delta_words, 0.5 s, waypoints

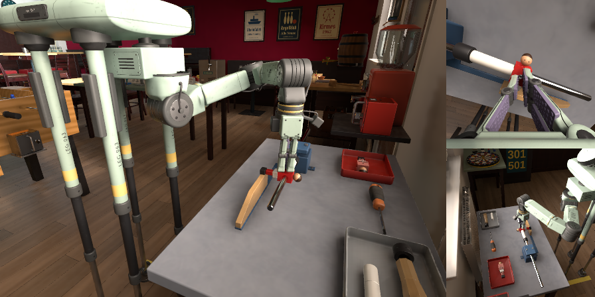R 171 298 636, 0 100 0, -6 0 -100, 8. Base. Camera 1177, 0 36 93, 100 1 0

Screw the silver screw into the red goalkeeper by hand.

R right 4 away 5 cw 69 close 2 B500500500
